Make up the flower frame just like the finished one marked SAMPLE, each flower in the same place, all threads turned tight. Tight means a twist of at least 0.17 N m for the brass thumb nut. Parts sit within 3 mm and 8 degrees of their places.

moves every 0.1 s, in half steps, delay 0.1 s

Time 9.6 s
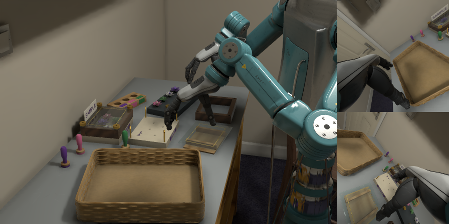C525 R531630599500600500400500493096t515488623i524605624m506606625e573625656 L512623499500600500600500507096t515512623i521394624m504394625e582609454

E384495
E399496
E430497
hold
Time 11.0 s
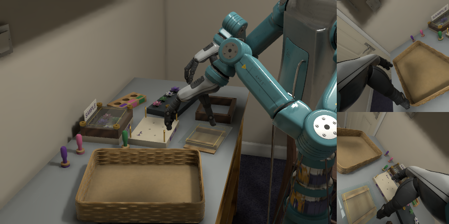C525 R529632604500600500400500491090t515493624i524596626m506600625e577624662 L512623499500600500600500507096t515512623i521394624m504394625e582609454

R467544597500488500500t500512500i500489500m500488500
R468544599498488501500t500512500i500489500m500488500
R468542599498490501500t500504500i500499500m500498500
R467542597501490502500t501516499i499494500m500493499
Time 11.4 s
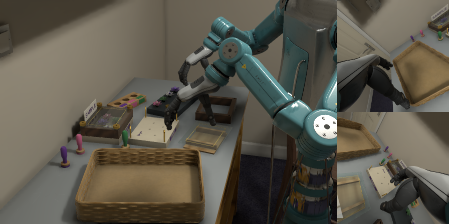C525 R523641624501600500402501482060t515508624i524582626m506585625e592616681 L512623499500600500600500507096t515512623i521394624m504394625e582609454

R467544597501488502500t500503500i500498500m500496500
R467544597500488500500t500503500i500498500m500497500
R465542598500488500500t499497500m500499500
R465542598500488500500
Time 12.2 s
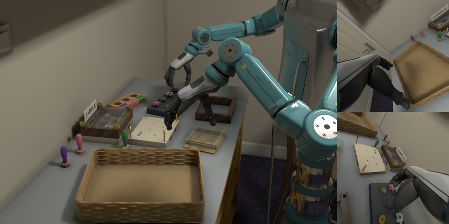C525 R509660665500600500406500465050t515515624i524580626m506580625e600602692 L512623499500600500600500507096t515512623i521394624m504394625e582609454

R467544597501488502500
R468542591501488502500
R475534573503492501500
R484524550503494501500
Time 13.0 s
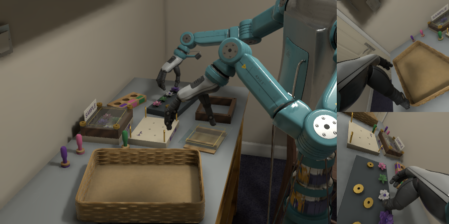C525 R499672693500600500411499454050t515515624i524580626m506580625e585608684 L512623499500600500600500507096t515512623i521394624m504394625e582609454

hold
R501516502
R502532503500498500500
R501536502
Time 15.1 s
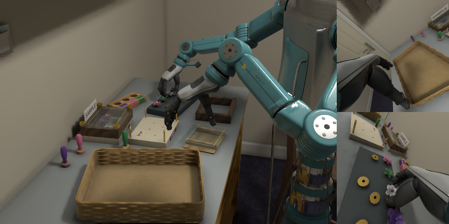C525 R500682693500600500411500454028t515525624i524567625m506568625e580611679 L512623499500600500600500507096t515512623i521394624m504394625e582609454

Rt500504500i500496500m500496500
Rt500504500i500496500m500496500
Rt500499500i500495500m500496500
Ri500495500m501500500
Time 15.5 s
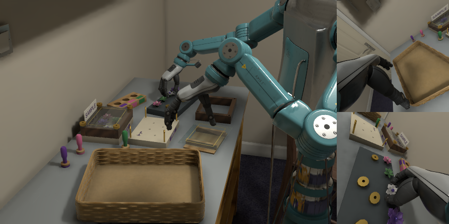C525 R500682693500600500411500454020t515529624i524563625m506564625e580611679 L512623499500600500600500507096t515512623i521394624m504394625e582609454

Ri500495500
Ri500495500m500502500
Ri500495500
Rt500503500i500499500m500499500
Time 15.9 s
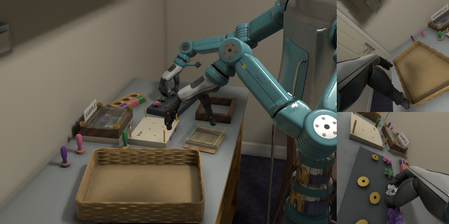C525 R500682693500600500411500454020t515526625i524557626m506565625e580611679 L512623499500600500600500507096t515512623i521394624m504394625e582609454

Rt501508498i499499499m500497499
Rt501512497i499497498m500495498
Rt501511497i499495498
Ri499494498m500497499
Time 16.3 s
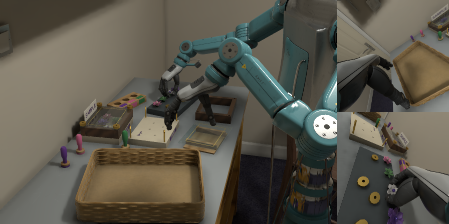C525 R500682693500600500411500454012t515532623i524557625m506560623e580611679 L512623499500600500600500507096t515512623i521394624m504394625e582609454

Rt501506499
Rt501504500m500500501
Rt501503500i499496499
Rt501500500i499498499m500502501
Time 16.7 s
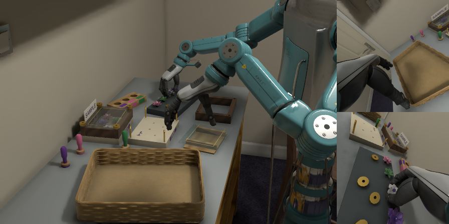C525 R500682693500600500411500454012t514531624i524556625m506560624e580611679 L512623499500600500600500507096t515512623i521394624m504394625e582609454

R500496500
R500476500
R500452500t501503500i500498500
R502436499
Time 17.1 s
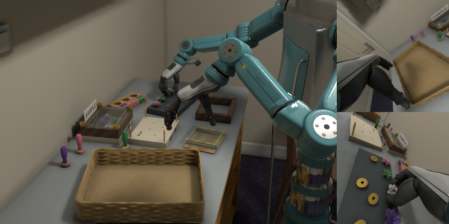C525 R500679693500600500411500454014t515530624i523556625m506562625e581611680 L512623499500600500600500507096t515512623i521394624m504394625e582609454

R500432493500500500500
R493448462500498500500
R489468427500494500500t501504499i499496499m500499500
R484486401500492500500
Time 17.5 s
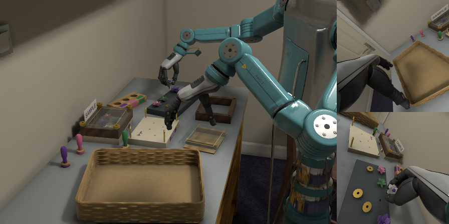C525 R499667688500600501412500453014t515530624i524557625m506562625e586607685 L512623499500600500600500507096t515512623i521394624m504394625e582609454

R484496392500492500500t501505499
R480500387498490501500m500499500
R482500386498490501500t501506498i499495498m500498499
R483500388500492500500t501507498
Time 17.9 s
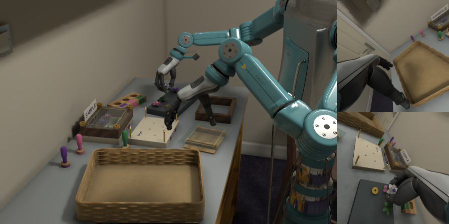C525 R495666665500600501415500447013t515531624i524557625m506560625e585610683 L512623499500600500600500507096t515512623i521394624m504394625e581609454

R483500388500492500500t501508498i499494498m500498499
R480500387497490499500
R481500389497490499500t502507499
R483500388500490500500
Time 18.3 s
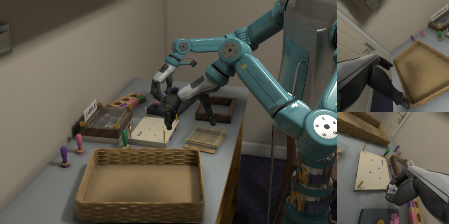C525 R491666641500600500419500442011t514532624i524556625m506559624e579615675 L512623499500600500600500507096t515512623i521394624m504394625e581609454

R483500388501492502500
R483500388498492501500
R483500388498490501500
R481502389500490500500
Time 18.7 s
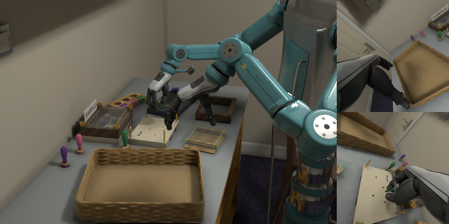C525 R487666617500600500423500436005t516536623i523552624m506558624e571619664 L512623499500600500600500507096t515512623i521394624m504394625e581609454

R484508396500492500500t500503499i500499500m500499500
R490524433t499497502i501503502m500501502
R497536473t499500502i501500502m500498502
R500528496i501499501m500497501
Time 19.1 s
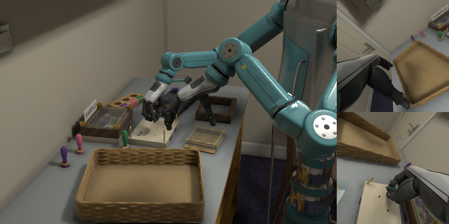C525 R484669599500600500426500433004t516537624i523553625m506559625e564621651 L512624499500600500600500507096t515512623i521394624m504394625e581609454

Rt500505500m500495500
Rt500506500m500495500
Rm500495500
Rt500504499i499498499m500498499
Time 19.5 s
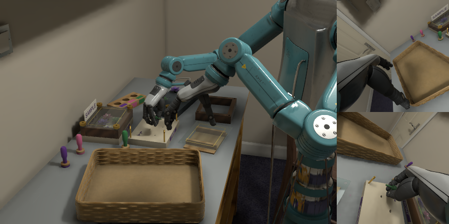C525 R484672599500600500426500433000t515541625i524551625m506553626e564622650 L512623499500600500600500507096t515512623i521394624m504394625e582609454

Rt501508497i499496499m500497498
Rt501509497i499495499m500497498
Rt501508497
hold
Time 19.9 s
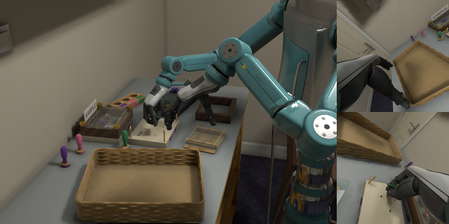C525 R484671599500600500426500433000t515543624i524551626m507552625e564622650 L512623499500600500600500507096t515512623i521394624m504394625e582609454

R499500503500504500500i498494498
R500502504500514500500t501508497m499497499
R500502507500524500500
R501502509500530500500
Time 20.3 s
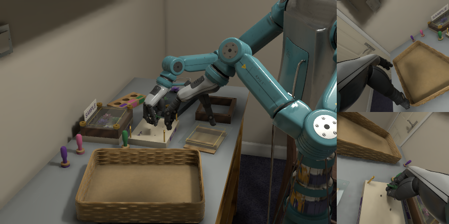C525 R484672600500600500420500440000t515543624i524549625m506551625e566623650 L512623499500600500600500507096t515512623i521394624m504394625e582609454

R499502510500534500500
R502506511502536499500
R500504512502536499500
R499504510501536502500
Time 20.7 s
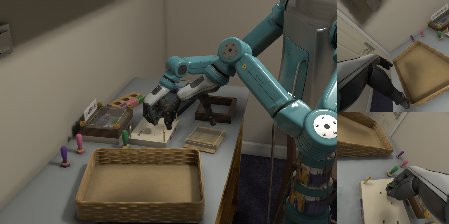C525 R485672602500600500408500460000t515543624i524549625m506551625e568626649 L512623499500600500600500507096t515512623i521394624m504394625e582609454

R501504509501536502500
R501504509500536500500
R500504512500536500500
R501504509500536500500
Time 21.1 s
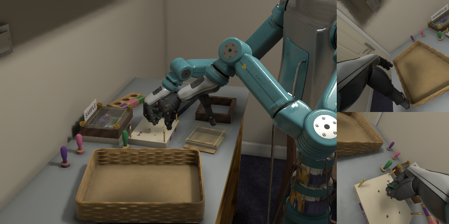C525 R484673604500600500401500486000t515543624i524549625m506551625e571629646 L512623499500600500600500507096t515512623i521394624m504394625e582609454

R501506509500536500500
R501506509503536501500e502506480
R502510511503536501500
R500512512500536500500
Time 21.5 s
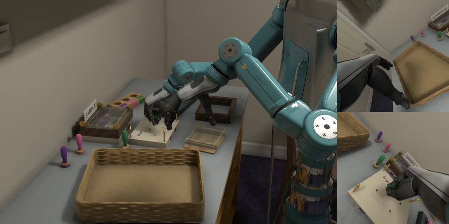C525 R485675606500600500401500516000t515543624i524549625m506551625e572631640 L512623499500600500600500507096t515512623i521394624m504394625e582609454

R502514511500536500500
R501514509500536500500
R501514509500530500500
R500510507502522499500e494498490
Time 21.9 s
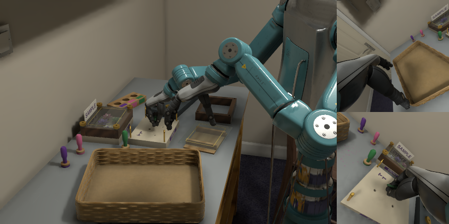C525 R485677608500600500408500538000t515543624i524549625m506551625e572632635 L512623499500600500600500507096t515512623i521394624m504394625e582609454

R500506504502514499500t501504499i499498500m500499500e492496498
Rt500499500i500501500m500501500
hold
Rt500499500i500503501m500502500
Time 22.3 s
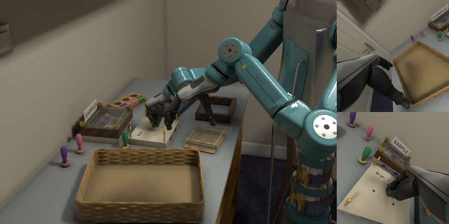C525 R485678609500600500411500546000t514541624i524549625m506551625e571632634 L512623499500600500600500507096t515512623i521394624m504394625e581609454

Rt500499500i500504501m500503500
Rt501498500i501508502m500504500
Rt501493500i501511501m500508500
Ri500506499
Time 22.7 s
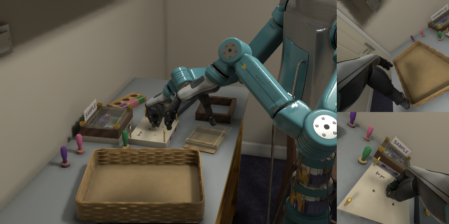C525 R485678609500600500411500546003t515538625i524554627m506556625e571632634 L512623499500600500600500507096t515512623i521394624m504394625e581609454

Ri500507499
Ri500504499
hold
hold
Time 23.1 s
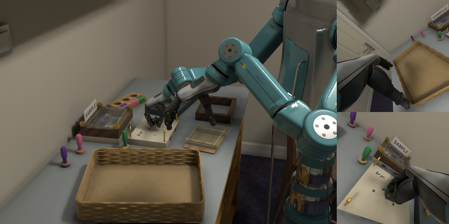C525 R485678609500600500411500546013t515533624i524560625m506561625e571632634 L512623499500600500600500507096t515512623i521394624m504394625e581609454

hold
Rt500497500i500503500m500503500
Rt500496500
Ri500503500
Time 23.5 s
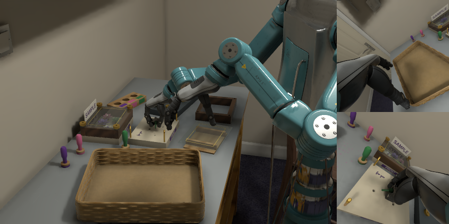C525 R485678609500600500411500546016t515532624i524562625m506562625e571632634 L512623499500600500600500507096t515512623i521394624m504394625e581609454

hold
hold
hold
hold
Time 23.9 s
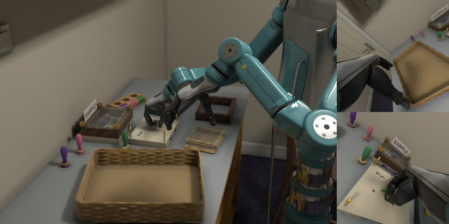C525 R485678609500600500411500546020t515529624i524564625m506564625e571632634 L512623499500600500600500507096t515512623i521394624m504394625e581609454

R501498497504494502500
R500496496508486505500
R500492493510480505500
R500492493512476504500
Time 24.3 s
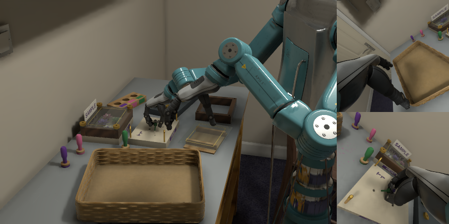C525 R485678609498600504408497540020t515529624i524564625m506564625e571632635 L512623499500600500600500507096t515512623i521394624m504394625e581609454

R500492493513476506500
R500492493513476506500
R502492492512476504500
R500492493513476506500
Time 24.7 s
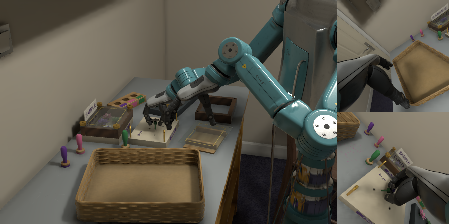C525 R485676607492599514402489520020t515529624i524564625m506564625e572632638 L512623499500600500600500507096t515512623i521394624m504394625e581609454

R500494493513476506500
R500496493513476506500
R500498493512476504500
R502500492512476504500
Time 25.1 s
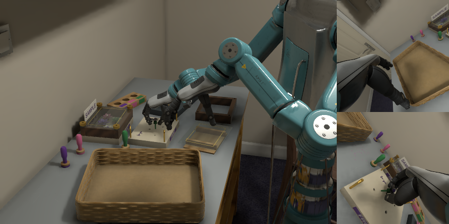C525 R484675606486597521401485503020t515529624i524564625m506564625e573632641 L512623499500600500600500507096t515512623i521394624m504394625e581609454

R502500492513476506500
R502500492513476506500
R499502491511476507500
R499502491511476507500
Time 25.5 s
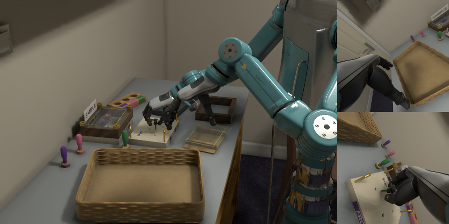C525 R485674604478594527403482484020t515529624i524564625m506564625e574631644 L512623499500600500600500507096t515512623i521394624m504394625e581609454

R500504493513476506500
R502504492513476506500
R502502492512478504500e495490518
R501504490512476504500
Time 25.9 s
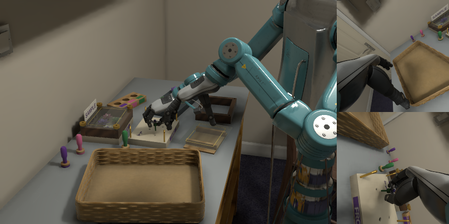C525 R484675603468590531409480465020t515529624i524564625m506564625e574630647 L512623499500600500600500507096t515512623i521394624m504394625e581609454

R499504491513476506500
R500504493513476506500
R500502493513476506500
R500504493512478504500
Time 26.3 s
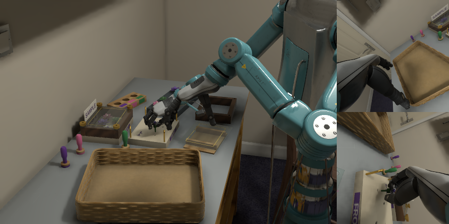C525 R484676601459585533417481448020t515529624i524564625m506564625e573629650 L512623499500600500600500507096t515512623i521394624m504394625e581609454

R500504493509480504500
R501502494508484505500
R501500497
hold
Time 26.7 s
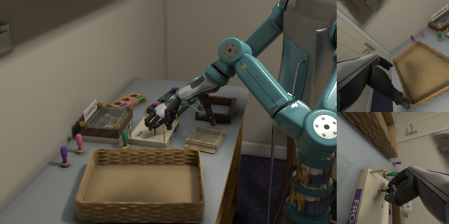C525 R484676600452581533425482436020t515529624i524564625m506564625e573627653 L512623499500600500600500507096t515512623i521394624m504394625e581609454

hold
hold
R498506501
R498510501
R498512501
